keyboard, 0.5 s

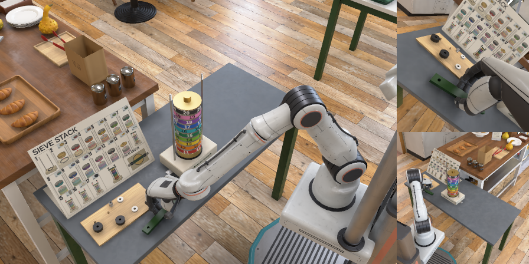R -141 1275 825, -2 100 1, -81 -2 59, 23, tips 22 43 176, 33 88 177, 9 88 177, -14 58 84, -30 58 76. Base. Camera 1303, 0 72 70, 100 0 0

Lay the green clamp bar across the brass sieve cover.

> d28 r87 w40 e1 x15 ring 0 2 -4 little -1 1 -3
